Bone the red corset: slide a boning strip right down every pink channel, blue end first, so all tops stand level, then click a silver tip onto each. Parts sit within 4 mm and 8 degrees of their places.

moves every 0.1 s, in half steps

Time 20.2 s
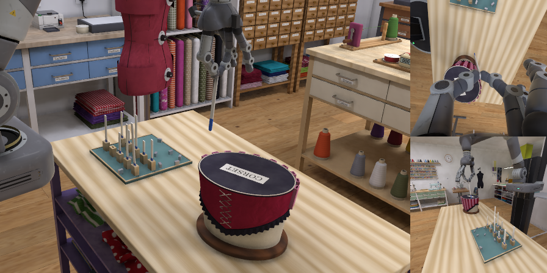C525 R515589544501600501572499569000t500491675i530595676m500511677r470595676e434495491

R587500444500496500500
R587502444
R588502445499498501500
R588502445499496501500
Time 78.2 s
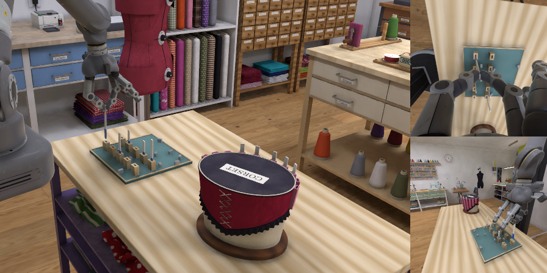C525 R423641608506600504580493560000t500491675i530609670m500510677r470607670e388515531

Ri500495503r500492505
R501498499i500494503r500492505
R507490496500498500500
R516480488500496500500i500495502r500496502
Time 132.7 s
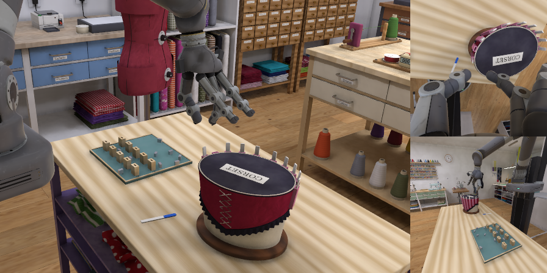C525 R505612519518597484572477435030t500473676i530620661m500526678r470621660e401509526

Rt500490503m500509503
Rt500471507m500530506
Rt500449504m500545504
Rt500446497m500553497
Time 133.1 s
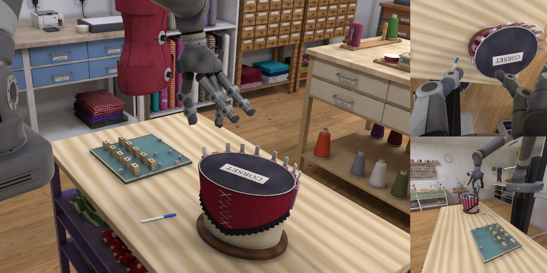C525 R505612519518597484572477435083t500447683i530623659m500553684r470623658e401509526

Rt500463494m500537494
Rt500481495m500520495
Rt500489496
Rt500493497
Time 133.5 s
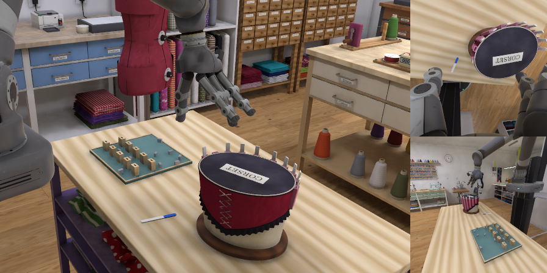C525 R505612519518597484572477435152t500411677i530623659m500590678r470623658e401509526

Rt500501499m500496500
R493500498t500510500m500488500
R482502495501504501500t500511500m500489500
R464520487504510504500t500510499m500490499
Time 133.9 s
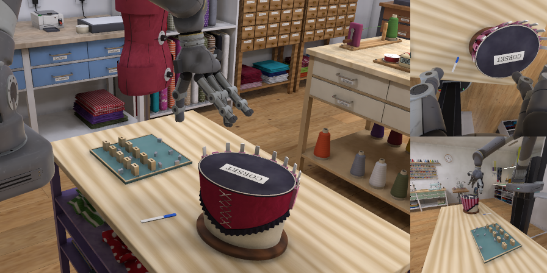C525 R503612519517597485571477434139t500417677i530623659m500579679r470623658e399509526

R447544481505514506500t500508499m500490499
R438560478507518507500t500507500m500489500
R433568478508520509500t500506500m500488500
R433572478510518507500t500507500m500488500
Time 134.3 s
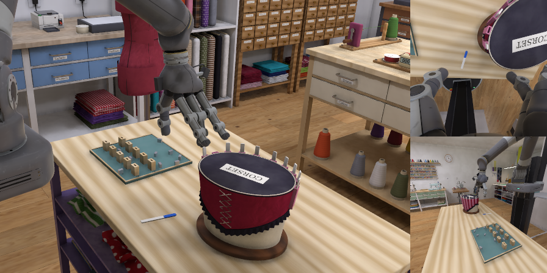C525 R490624515510599488563485424117t500426676i530623658m500566678r470623658e396508526

R434574479508518506500t500507500m500488500
R438576478508518506500t500508499m500488500
R443580480508518506500t500508499m500488500e514514515
R448584483508518506500t500509500m500488495r500501499
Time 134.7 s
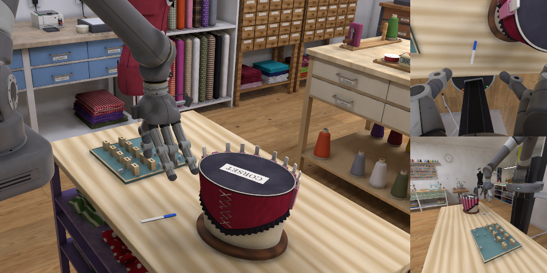C525 R476642511504600494552492415093t500435676i530623658m500551678r470623658e397510527

R455586484508518506500t500509500m500488489
R468584489508516503500t500510500m500487483
R481578491507512502500t500510500m500489487r500502498
R490556495504508502500t500510499m500489493
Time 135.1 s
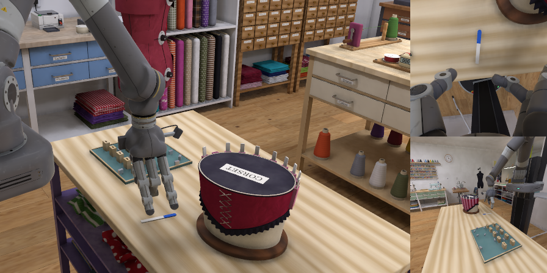C525 R468661508501600499542498409066t500445676i530623658m500534662r470622659e408517532

R496532498504504502500t500512492m500490498
R500514500t500512488m500490500
R500504500t500512484m500495500
Rt500511488m500496500
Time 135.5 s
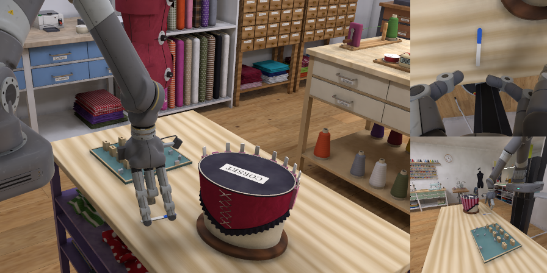C525 R468665508500600500540500408039t500461665i530623658m500523660r470622659e412519534

Rt500509493
Rt500507498
Rt500505500
Rt500505501
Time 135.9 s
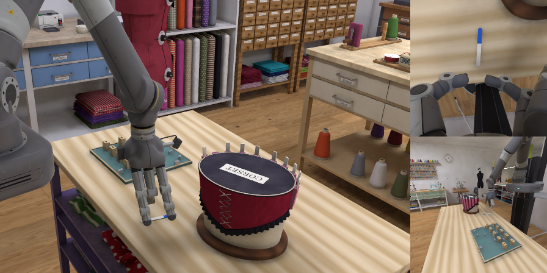C525 R468665508500600500540500409028t500470657i530623658m500521660r470622659e411519534

R500502500t500503500m500499499
R500510500t500504499i500499500m500494497r500500499
R501520499t500501500i500502498m500499500r500503497
R501530499t500503499i500501499m500496499r500502498
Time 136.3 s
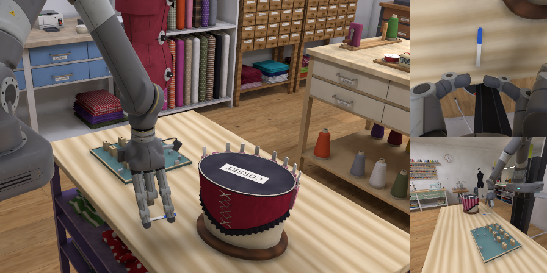C525 R468667508500600500540500409021t500474657i530620661m500518658r470620661e413521535

R500538500t500502501i500504496m500503502r500505495
R500534500t500503500i500505496e511534520
R499526499e507528516
R499514499t500501500e505512509
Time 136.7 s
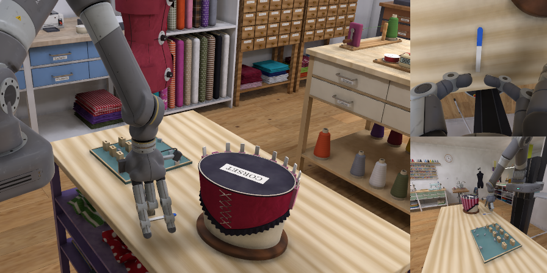C525 R468674508500600500540500409021t500476658i530623659m500520660r470620661e416527539

R500506500i500501499r500505496e503502503
hold
hold
R500510500r500504497
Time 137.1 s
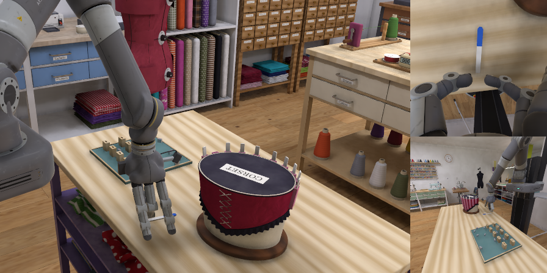C525 R468676508500600500540500409021t500477658i530625657m500521660r470622659e417528539

R500524500
R501532501
R501532501r500501499
R500526500500502500500
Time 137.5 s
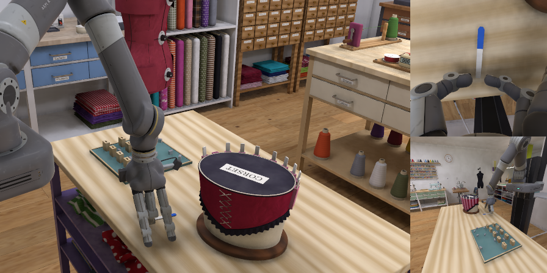C525 R468682508500600500540500409021t500477658i530625657m500521660r470625657e419533541

R499518499
R500512500
R500510500
R500506500
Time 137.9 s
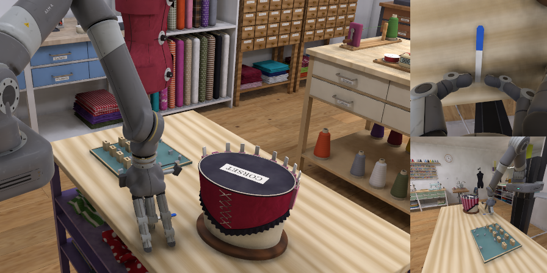C525 R468685508500600500540500408021t500477658i530625657m500521660r470625657e421536543

hold
hold
Rt500505501m500496501
hold
Rm500496501
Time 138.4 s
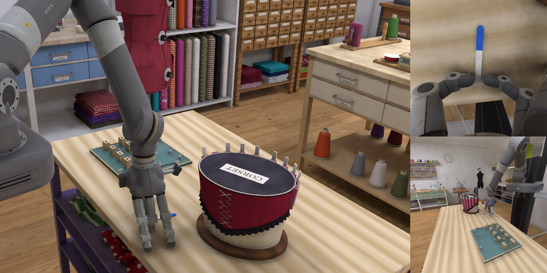C525 R468685508500600500539500408014t500480658i530625657m500518660r470625657e421536543

Rt500503500m500495500
Rt500503500m500495500
Rt500503500m500495500
Rt500503501m500496501
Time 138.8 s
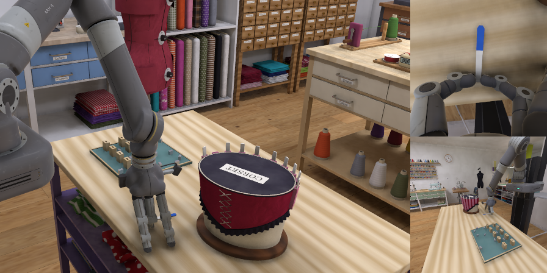C525 R468685508500600500540500408006t500483657i530625657m500512659r470625657e421536543

Rt500503501m500496501
Rt500504501m500496501
Rt500500499m500499499r500499501
Rt500502498i500496504m500496497r500494505
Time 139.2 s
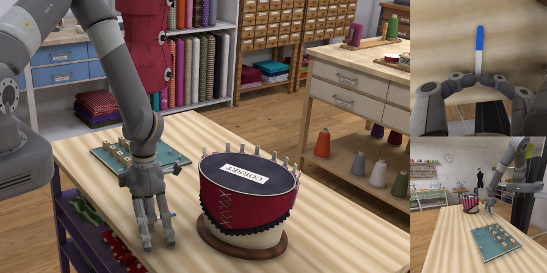C525 R468685508500600500539500408004t500484658i530625657m500511660r470624657e421536542

Ri500493506m500495497r500493506
R500500500t500503499i500493506r500492506
R500496500i500492506r500492506
R499490501i500492506m500495498r500492506
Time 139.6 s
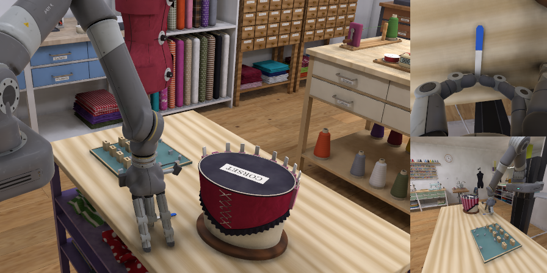C525 R468684508500600500540500408004t500484658i530617663m500511660r470617663e420536543

R499486501t500504498i500492506m500494497r500492506
R500486500i500492505r500492505
R501484499i500492505r500492505
R500478500i500492505r500492505
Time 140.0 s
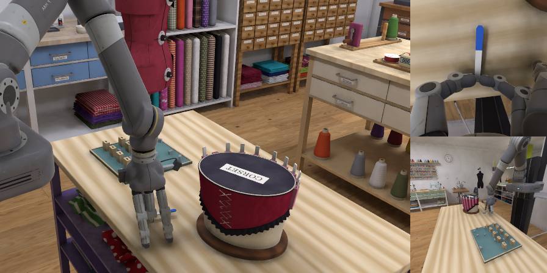C525 R468681508500600500540500408004t500484658i530607670m500511660r470607670e419533541

R500470500i500492505r500492505
R500468500i500492504r500492504
R500474500r500493503
R500484500i500496502r500494502
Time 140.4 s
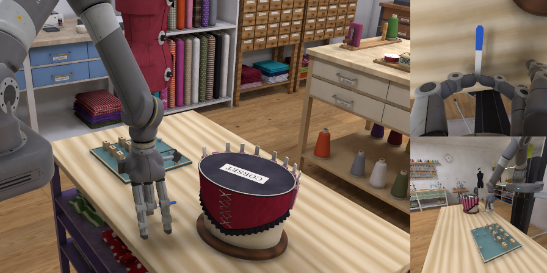C525 R468675508500600500540500408004t500484658i530599675m500511660r470598675e417527538

Ri500496502r500496502
hold
hold
R501488499499498501500
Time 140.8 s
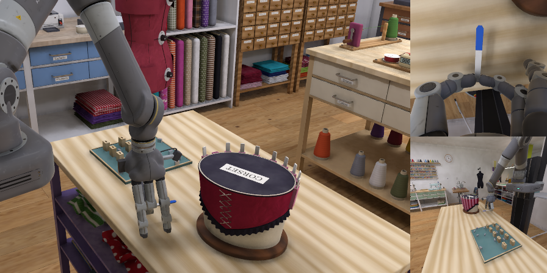C525 R468674508500600500540500408004t500484658i530595676m500511660r470594676e416526538

R500472500498496504500
R501460501495488513500
R503454503492478521500
R506450503489474524500
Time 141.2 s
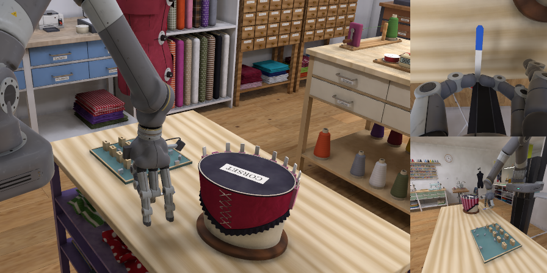C525 R468665509490599496550502414004t500484658i530595676m500511660r470594676e415521534

R504448502488474525500
R501448501486476524500
R503450503485476522500
R504452502484474523500
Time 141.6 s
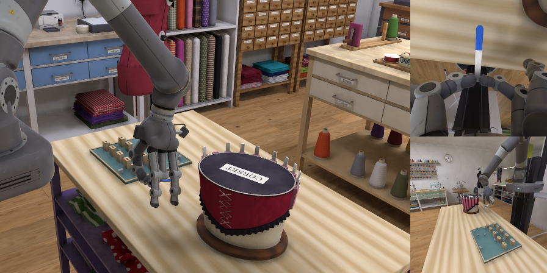C525 R468653508475595483565503424004t500484658i530595676m500510660r470594677e415519533

R503452503484474523500
R504454504482474522500
R505456506481474521500
R505458506479474522500
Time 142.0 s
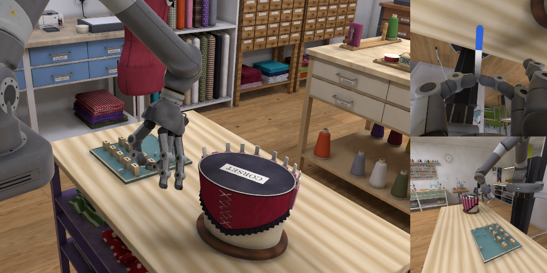C525 R469643509466587465578505438004t500484658i530595676m500510660r470594677e416519533

R505460506478474520500e505520514
R508462506478476518500e502522517
R508464509478476518500e502522517
R508466509478476515500
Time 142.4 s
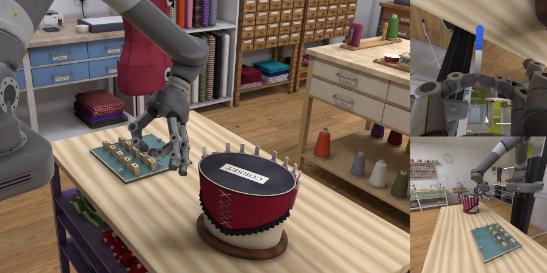C525 R470634510464576446587507452004t500484658i530595676m500511660r470594677e416523536

R511466509478476515500
R515460510477476513500
R521456513476476512500
R526458516476474512500
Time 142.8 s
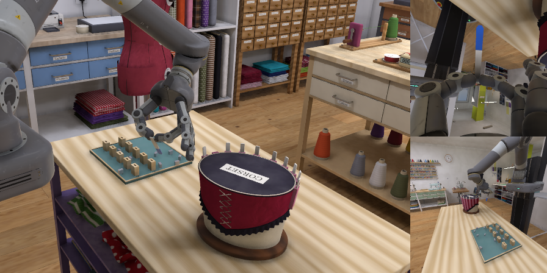C525 R474624512470562428594508468004t500484658i530595676m500511660r470594677e416526538

R528462518474474510500
R532468520473476509500
R535474520473476509500
R536478521471474507500
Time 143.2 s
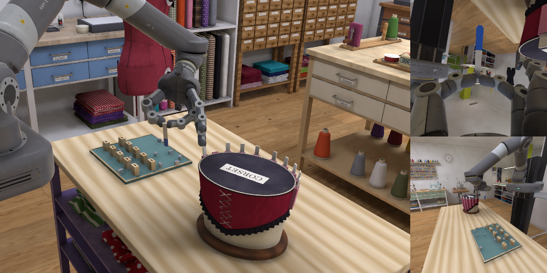C525 R482617516482546413598509484004t500484658i530595676m500511660r470594677e417533542

R536480521473474506500
R535484520473474503500
R536488518472474502500
R539490521472474502500
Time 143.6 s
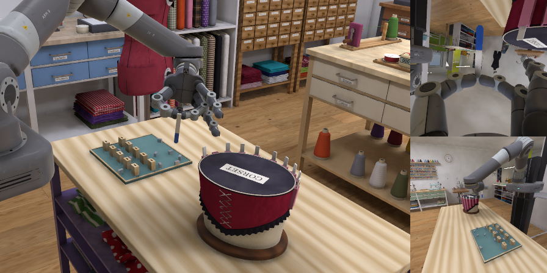C525 R491613520499527404599510501004t500484658i530595676m500511660r470594677e416543547

R542490521473474500500
R543492520473474498500
R543496520475474496500
R542502521475474496500
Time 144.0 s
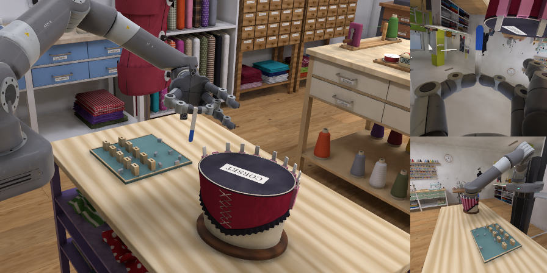C525 R501611524518507402598511518004t500484658i530595676m500511660r470594677e414554551

R540504523473474495500
R536506518473474492500
R533508515476474492500
R531512512478476494500
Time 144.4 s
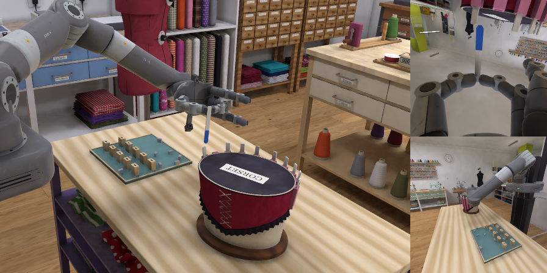C525 R509612528535488407593511534004t500484658i530595676m500511660r470594677e412565554

R529516511479480492500
R521522508486484494500
R510524502492490497500
R503514497496494498500
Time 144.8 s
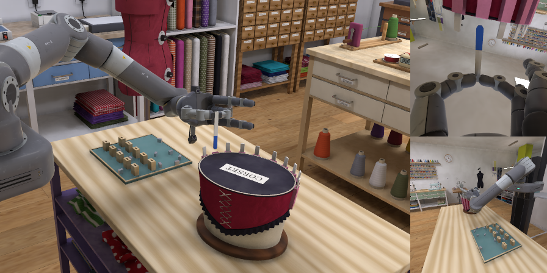C525 R513616530543477413590511542004t500484658i530595676m500511660r470594677e411574555

hold
hold
hold
R497500497506502497500
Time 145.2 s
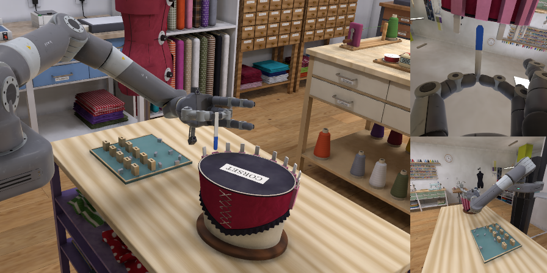C525 R513616529544477413590510543004t500484658i530595676m500511660r470594677e410575555

R497500494510504496500
R499500490513504496500
R498500489514506495500
R496500490514506495500
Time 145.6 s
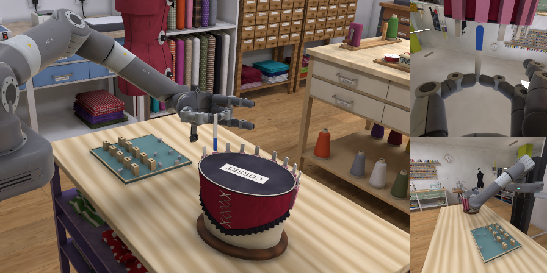C525 R512616527540484410592503540004t500484658i530595676m500511660r470594677e412571555

R497502491512504495500
R497500494507502496500
hold
R500500500
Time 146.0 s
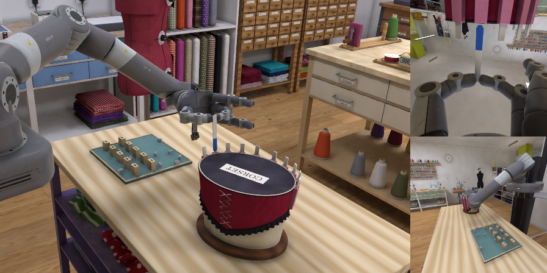C525 R512617526538488408592499539004t500484658i530595676m500511660r470594677e412569554

Rm500495498
hold
R501502499
R503504497
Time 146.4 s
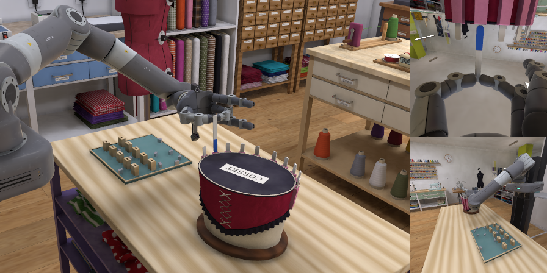C525 R512617526538487408592499539004t500484658i530595676m500511660r470594677e413569554

R503508497
R500508497
R499508499
R500508500
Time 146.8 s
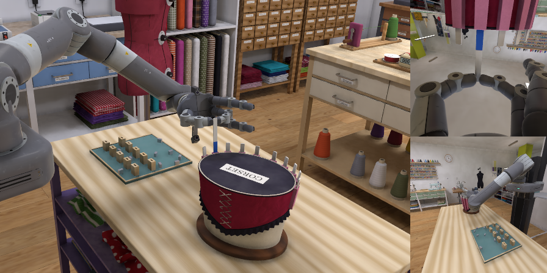C525 R512619526538487408592499539004t500484658i530595676m500511660r470594677e413570554

R501508499
R501508499
hold
hold
hold
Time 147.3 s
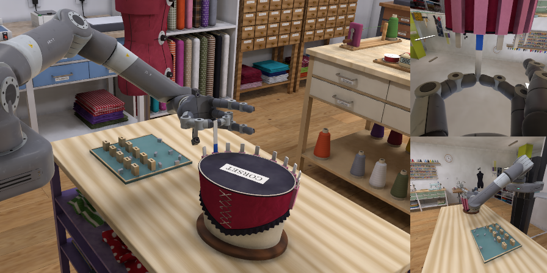C525 R512620526538487408592499539004t500484658i530595676m500511660r470594677e414571554

R500508497
R500520497
R502532496
R504542496
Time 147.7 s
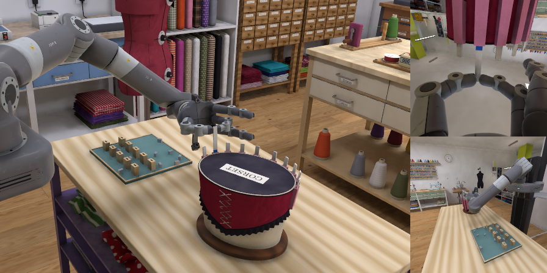C525 R513625525538487408592499539004t500484658i530595676m500511660r470594677e414574554

R504546496
R503546494
R502534496
R502524496
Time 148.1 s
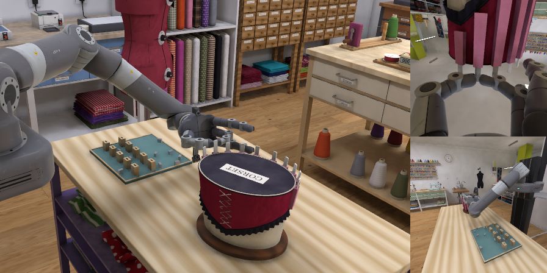C525 R513634524538487408592499539004t500484658i530595676m500511660r470594677e417581554

R501516499
R501512499
hold
hold
hold
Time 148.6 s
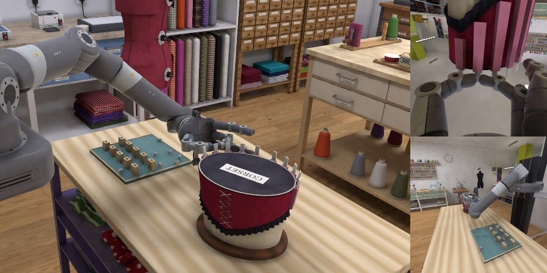C525 R513636524538487408592499539004t500484658i530595676m500511660r470594677e418583554

R500500500t500502499m500497499
R499500501t500499500m500499500
Rt500498500m500502500
R498500504t500497500m500503500
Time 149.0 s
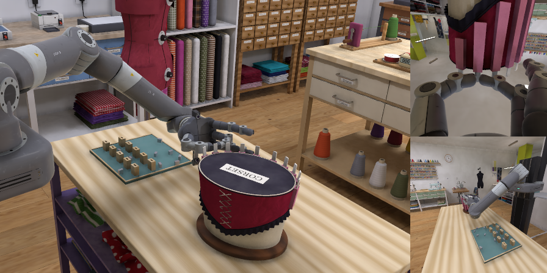C525 R513636524538488408592499539004t500483658i530595676m500511660r470594677e418583554

R495496513t500495500i500505497m500508500r500506497
R489494527t500497500i500517491m500506500r500516491
R479496547504498502500i500522486r500520489
R472498561510494505500i500517489r500520488
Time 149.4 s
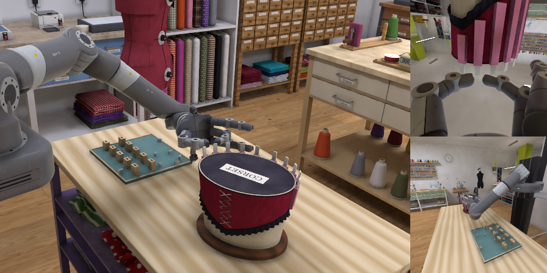C525 R511636531539489409592499539015t500480658i530610669m500517660r470608669e416583554

R473502558514492506500i500513490r500514490
R476506547518490508500i500509493r500508493
R477510543524486514500i500506495r500505496
R477510546528484515500r500505496
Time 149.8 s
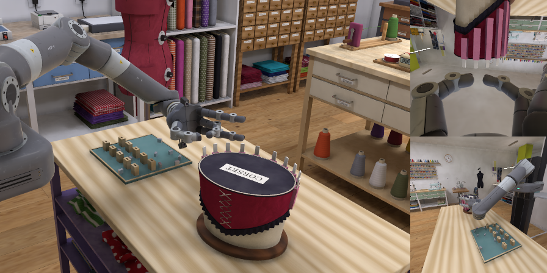C525 R505637542547504412588499547015t500479658i530623658m500518660r470620661e411575555

R474512551529484517500r500505496
R471516554528484518500i500501499r500502498
R470518558528484518500
R470518561529482519500
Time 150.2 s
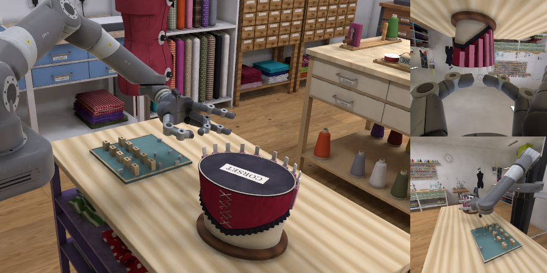C525 R500641553554525420583499556015t500479658i530624657m500518660r470624658e406561554

R469518564528482521500
R469518564526482522500
R469520564525484523500
R469520564525484523500
